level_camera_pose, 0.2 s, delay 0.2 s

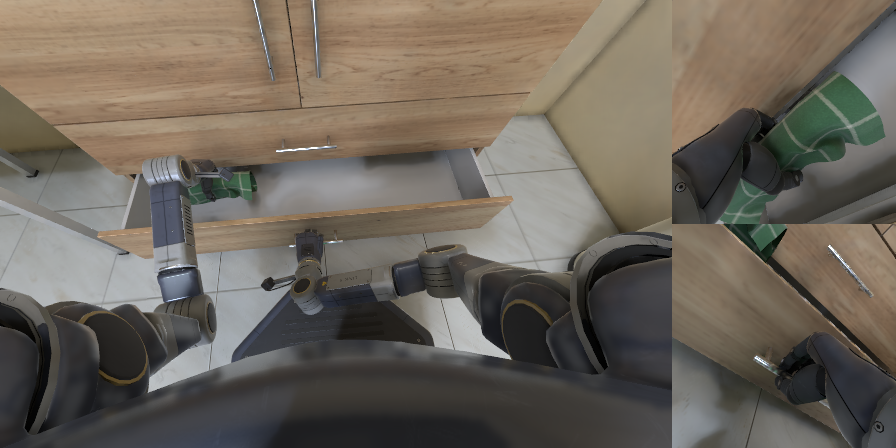R -92 747 286, -2 93 36, -9 -37 93, 2, tips 15 42 122, 19 59 126, 4 60 126, -13 62 122, -28 58 109. L -365 634 423, -13 99 -5, 9 -4 -100, 41, tips 18 -14 124, 21 -70 126, 4 -68 125, -13 -68 122, -28 -67 110. Base. Head -5 64. Camera 926, 0 90 44, 100 0 0
R477687322498593536491463593002t500500500i500500500m500500500r500500500l500500500 L409658356487599495509496400041t500500500i500500500m500500500r500500500l500500500 B500500500 E500500

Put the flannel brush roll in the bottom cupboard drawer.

R477687320497593536492464593000t505532481i501475489m500488494r501493498l501496499 L409681358487599491509492401025t498478497i500510497m500504499r500504499l500501500
